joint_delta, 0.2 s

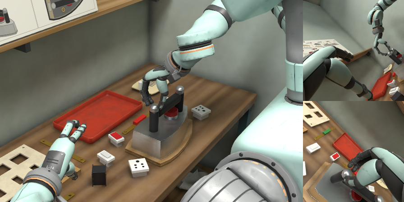R joints 130 69 -112 136 -138 77 -97, 456 -143 147, 0 1 -100, 100 -5 0, 19, tips 12 23 104, 21 55 105, 5 55 105. L joints 29 79 -32 126 12 23 49, 447 138 166, 34 -78 -53, -22 48 -85, 81, tips 13 10 103, 18 -89 104, 3 -90 105. Torso joints 173. Base. Camera -43 596 650, 49 -72 -49, -82 -58 3

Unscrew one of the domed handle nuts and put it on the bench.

R515395512446541691666509t501495500i500505500m500505500 L501500499500500500501500i500500500 B500500500
